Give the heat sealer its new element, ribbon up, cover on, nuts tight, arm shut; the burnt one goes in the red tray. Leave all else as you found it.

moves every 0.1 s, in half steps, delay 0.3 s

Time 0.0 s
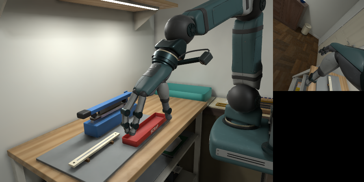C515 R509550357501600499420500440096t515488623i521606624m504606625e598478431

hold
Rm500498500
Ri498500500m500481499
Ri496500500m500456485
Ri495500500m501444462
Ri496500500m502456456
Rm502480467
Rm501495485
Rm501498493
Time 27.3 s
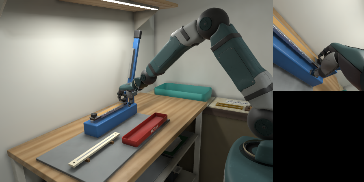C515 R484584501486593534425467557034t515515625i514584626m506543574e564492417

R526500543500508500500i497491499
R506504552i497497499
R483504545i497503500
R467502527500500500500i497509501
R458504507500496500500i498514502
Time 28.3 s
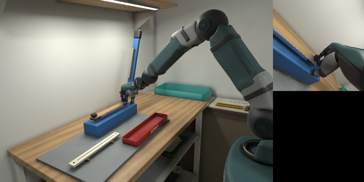C515 R484584506486593535426467559033t515515625i513582625m506543574e564494419

R542500503500506500500i501496500
R536502525500508500500i500493500
R526502543500508500500i498492500
R505504551i498497500
R481502542i498503501
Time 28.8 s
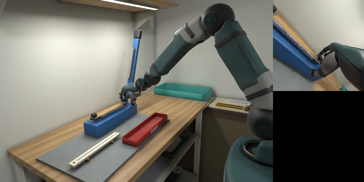C515 R488583498486593535425467557035t515514625i518586625m506543574e567490414

R464502525500498500500i498508501
R455504507499496498500i499509501
R460502492499494498500i501506500
R470498490497496499500
R486496499486502497500i501500500
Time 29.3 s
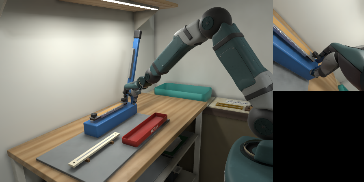C515 R488583507487593535427467560030t515515625i514576626m506543574e565493419

R493494507474510492500t501506500i501495500
R498490513469514491500t500506500
R497490514466514490500i500495500
R494492513467516488500t500501500
R494492513469514488500t500505499i500493499m500500499
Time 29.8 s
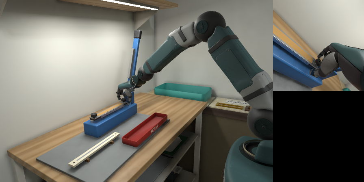C515 R482583506490596526426475563031t515515625i515580626m506543574e562495420

R498496508481510493500t500510500i500489500m500501500
R499498503t500503499i500496499
Rt501508498i501492498m500500498
Rt500504500i500495500m500500501
Rt500502501i500498501
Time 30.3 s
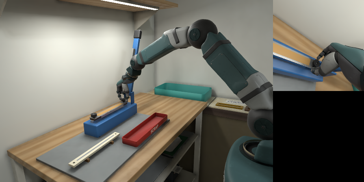C515 R481581508500600500434500575018t515523624i515571625m506543573e558501425

Rt500499500i500501500m500500501
Rt500506498i501494498m500500498
R501500502t501512496i502488496m500500497
R500490500m500500497
R500478500t501514497i501487497m500500497
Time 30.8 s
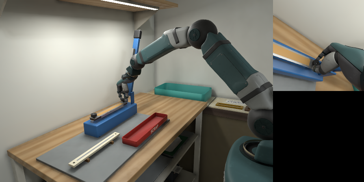C515 R481581508500600500434500575013t515527625i515567626m507544574e558501425

R500474500t501513497m500500497
R500478500m500500497
R500486500i502486496m500500497
Rm500500497
hold
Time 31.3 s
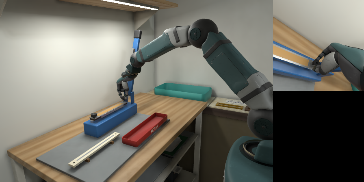C515 R481578508500600500434500575010t515529624i515565625m507544570e559500425

Rt501513496m500500497
R498500497
R490494480500496500500
R479484461500492500500m500501498
R467474436500488500500
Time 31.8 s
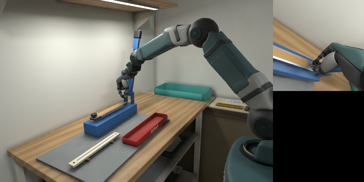C515 R481576508500600500434500575010t515529624i515565625m507544565e559499425

R459470417500486500500
R451466408500484500500
R450464407500484500500
R450464407500482500500
R451468406499482498500
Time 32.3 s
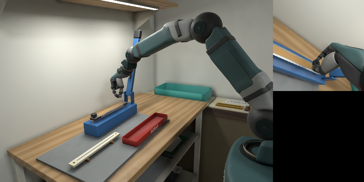C515 R474571494500600501427500569010t515529624i515565625m507545563e559496418

R449474405499482498500
R447484403498482501500
R449506402498482501500
R452530407500482500500
R457556418500484500500
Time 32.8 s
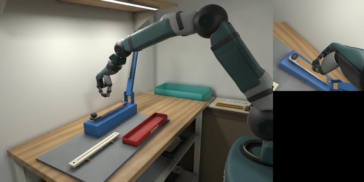C515 R461563470500600500417500556010t515529624i515565625m507545563e559491409

R462574430500486500500
R469588442500490500500
R474596450500492500500
R478596457500492500500
R479592459500492500500
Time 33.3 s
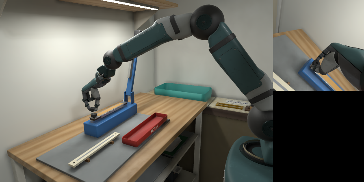C515 R450575449500600500410500543010t515529624i515565625m507545563e554492403

R486576469
R490558480500498500500
R495542491
R498534497t500510498i502489497
R499520498501500502500t500503499i501496499
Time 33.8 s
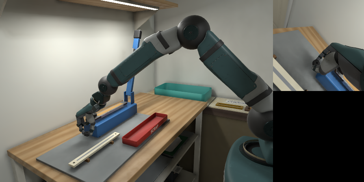C515 R446597440500600500407500538010t515529624i515565625m507545563e544499403

R502508499t500499500i500501500
R502502499500500500500t501497500i500504500
R500502500t501495500i500505500
Rt500493500i500507500m500499505
Rm500499506
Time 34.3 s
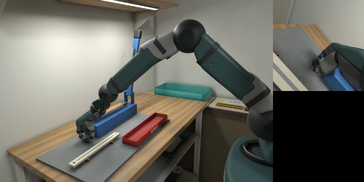C515 R445603439500600500407500537013t515528624i515566625m507545563e541502404

Ri500503500m499500507
R500496500m499500506
R500480500m500500505
R502460503502500503500t500494500i500506500m500499504
R508440516505502511500m500500502
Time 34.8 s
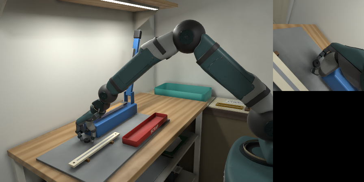C515 R445604439500600500407500538023t515521624i515573625m506544569e541502404

R514430531508506521500m500500501
R519426542511508526500
R522430547512510528500
R525442555512510528500
R525458560513512525500
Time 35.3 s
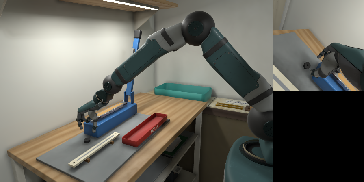C515 R447590443490599505409489540031t515515624i515579625m506543574e547497403

R519484547510508517500
R510508527505504509500
R503512512502502503500
R501506506
hold
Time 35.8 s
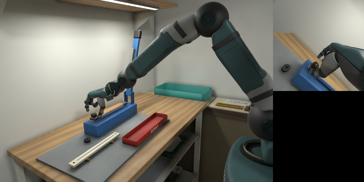C515 R451580456471594516417467545031t515515624i515579625m506544574e557491403

hold
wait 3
R503510498
R505518497
R505520497
R505514497
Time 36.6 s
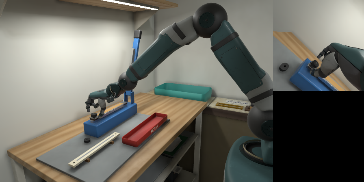C515 R451581457470594517417466545031t515515624i515579625m506544574e556491404

R504508488500498500500
R504502476
R513500468500496500500
R525500468
R536500478
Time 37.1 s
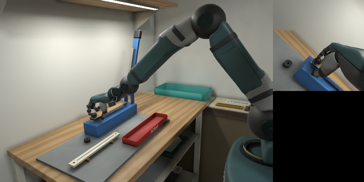C515 R453585456470594516417466545031t515515624i515579625m506544574e555492404

R542498495500502500500
R537500517500506500500i499496500
R525500536498508501500i498496500
R502500546498508501500
R483500541i498502500
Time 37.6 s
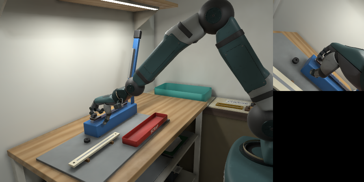C515 R459585449470594516417466543032t515515624i517582625m506544574e560488401

R467500527i498507501
R457502510500498500500i499510501
R458502486500494500500i500511501
R471500464502492499500i501507500
R497498457502492499500
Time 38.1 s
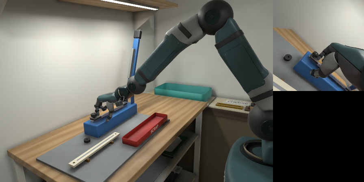C515 R459585458470594517419466547027t515515624i514571625m506544574e559490404

R517498463i501500500
R533500477
R540500496500504500500i501497500
R537500517500506500500i500495500
R525498536498508501500i498494499
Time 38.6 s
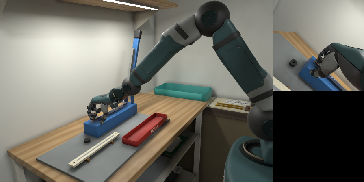C515 R455585451470594516416466543034t515515624i515584626m506544574e558490402

R504502549497508499500i498496499
R484504547499506498500i497501500
R468500532
R456502513500498500500i497512501
R457504487500494500500i498515501
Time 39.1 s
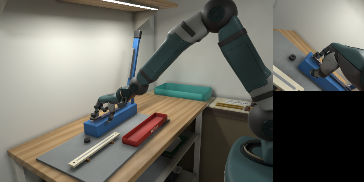C515 R461584454470594517418466546028t515515624i517573624m506544574e561488402

R468502463500492500500i500513500
R494498457500492500500i501505500
R517498463i501500500
R531500478i501496501
R540500496500504500500i501494501
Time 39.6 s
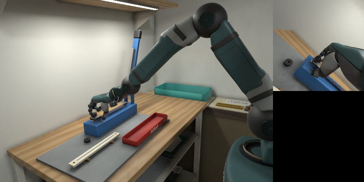C515 R454585455470594517417466545033t515515624i513583625m506544574e556491403

R538500519499506498500i501492500
R527500537499508498500i498491500
R503500547500508500500i498496499
R482500544498506501500i498500500
R466502528500502500500i498505500
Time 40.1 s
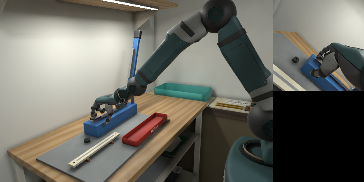C515 R460584450470594517417466544032t515515624i518580626m506544574e561488401

R458502512500498500500i498510501
R462502495500496500500i499512501
R472500482500496500500i500511501
R489500486500496500500i501505500
Ri502502500
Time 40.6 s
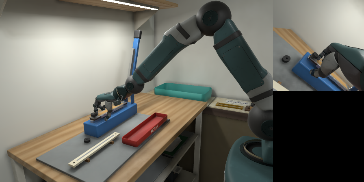C515 R457584459470594517419466547028t515515624i514573625m506544574e558490404

Ri501498500
R501500502500500500500i501496500
R502500499
R499500484500498500500
R502500468500494500500
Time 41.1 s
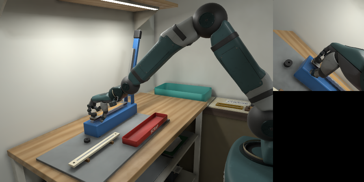C515 R454584456470594517418466545033t515515624i515583625m506544574e556491404

R517498466i500497500
R534498475i500496500
R541498494500502500500
R539498514500506500500i499495500
R525500534500508500500
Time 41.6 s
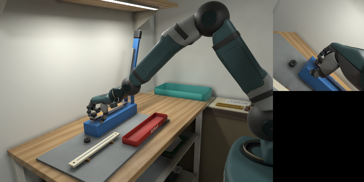C515 R455584451470594516417466543033t515515624i515582625m506544574e558490402

R507500545500508500500
R484500538i499502500
R467500530i499506500
R459500509500498500500i499509501
R457500487500494500500i500511501
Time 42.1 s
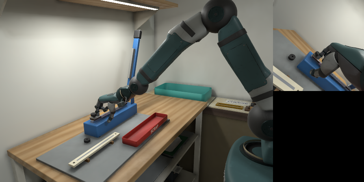C515 R462584454470594517418466546028t515515624i516573625m506544574e561488402

R473498465500492500500i501507500
R494500457500492500500i502503500
R516500464i501500500
R532500476i501498500
R539498495500502500500i500496500
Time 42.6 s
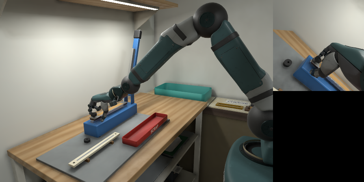C515 R454584455470594517417466545033t515515624i514582626m506544574e556491403

R539498514500506500500i499493500
R525500534498508501500i498493500
R509500549497510499500i498496499
R485500544i498501499
R468500532500502500500
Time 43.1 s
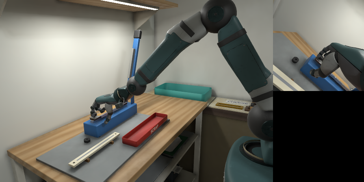C515 R460584450470594517417465543032t515515624i518581626m506544574e561488400

R460502511500498500500i498510501
R458502489500494500500i499512502
R469500465502492499500i500510501
R492498456502492499500
R515498463i501500500
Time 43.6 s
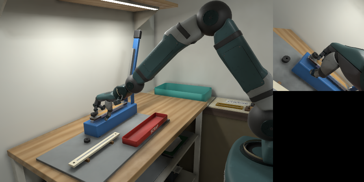C515 R458584458470594517419466548029t515515624i514574624m506544574e558490404

R532500476i501498500
R539500495500502500500i501497500
R539500514500506500500i501494500
R526500535498508501500i499493500
R509500549498510501500i498495500
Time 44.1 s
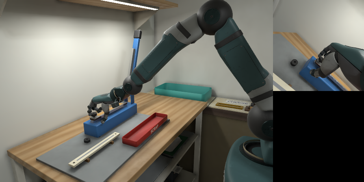C515 R457584450470594516416466543035t515515624i515586625m506544574e559489401

R486502546i498500500
R469500533i497505500
R458502512500498500500i498510501
R458502489500494500500i499510501
R473502467502492499500i500505500
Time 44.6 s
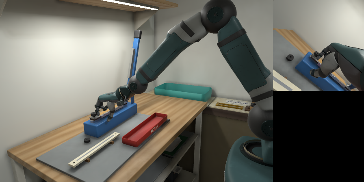C515 R461584456470594517419466547027t515515624i516570625m506544574e561488402

R492498460500492500500
R503494467i501499500
R506486480499498498500i501498500
R500478500496500490500i501497500
R493476516492502484500
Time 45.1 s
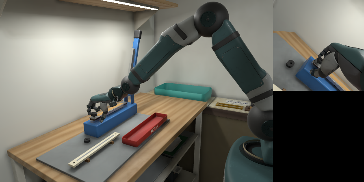C515 R454584453470594516417466544033t515515624i514583625m506544574e557490402

R489480523489504479500
R489488523489504479500t500504500i500495500
R486496527489504479500
R485502528489502479500t500504500i500495500
R486510520489502479500t500500501i500499500
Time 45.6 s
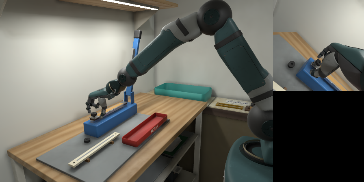C515 R453579453479597511414476545032t515515624i515580625m506544574e558490402

R490514511488500481500t500505500i501494499m500500499
R495512503493500488500t500509500i500490500m500500501
R497506502t500512500i500489500
Rt500502500i500498500m500500501
Rt500509498i501492498m500500498
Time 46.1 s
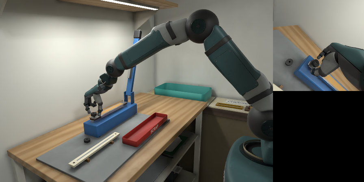C515 R451581457498600501412498548026t515518624i515575625m506544574e551496407

Rt501513496i502487496m500500497
Rt501516496i502485496m500500497
Rm500500497
Rm500500497
Rm500500497
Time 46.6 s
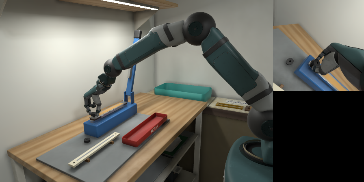C515 R451581458500600500412500548011t515528624i516565625m506544573e550497407

Rm500500497
R500498500
R500490500m500500497
R500480500
R500476500m500500497
R500478500
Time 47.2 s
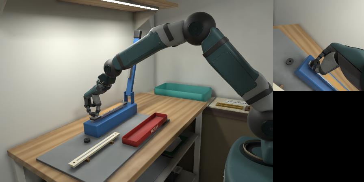C515 R451581458500600500412500548010t515529624i516565625m507544568e550497407

R500488500
Rm500501498
hold
hold
R516502483
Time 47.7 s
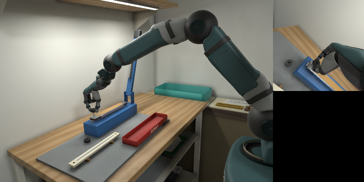C515 R450577458500600500412500548010t515529624i516565625m507544564e551495407

R533506466500498500500
R551510445500496500500
R562516433500494500500
R569526425500492500500
R567536426499492498500
R563548431499492498500
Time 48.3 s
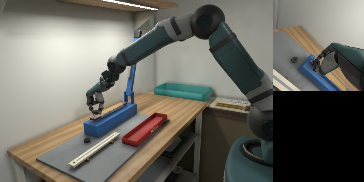C515 R456578451500600500412500547010t515529624i516565625m507545563e556491403

R560556433499494498500
R556560435499494498500
R552560442500492500500
R540554454
R524546471499496498500
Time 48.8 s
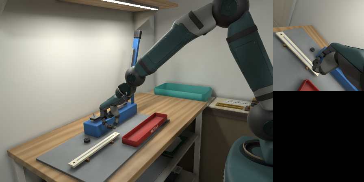C515 R474588433500600500409500541010t515529624i516565625m507545563e567484395

R509538485
R503532493t501510497i501490497
R501518497t500503499i500496499
R500508500t500499500i500501500
Rt500497500i500503500
